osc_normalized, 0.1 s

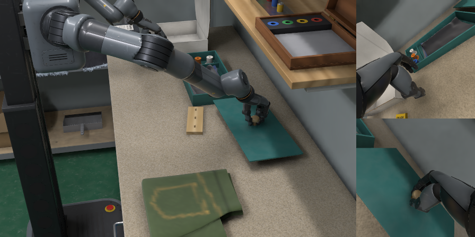R 690 -224 858, 0 -1 -100, 93 36 0, 10, tips 17 32 123, 25 60 124, 6 57 124, -14 43 56. L 419 355 930, 0 0 -100, -100 -4 0, 60, tips 17 -9 124, 27 -85 125, 6 -85 125, -13 -40 67. Base. Camera 152 -1648 1805, 15 84 -53, 98 -20 -3

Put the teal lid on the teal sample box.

[-0.011, 0.046, 0.090, 0.000, 0.000, 0.000, 0.99, 0.000, 0.000, 0.000, 0.000, 0.000, 0.000, 0.000, 0.000, 0.000, 0.000, 0.000, 0.000, 0.000, 0.000, 0.000, 0.000, 0.000, 0.000, -0.25, 0.000, 0.000, 0.000, 0.000, 0.000, 0.000, 0.000, 0.000, 0.000, 0.000, 0.000, 0.000, 0.000, 0.000, 0.000]
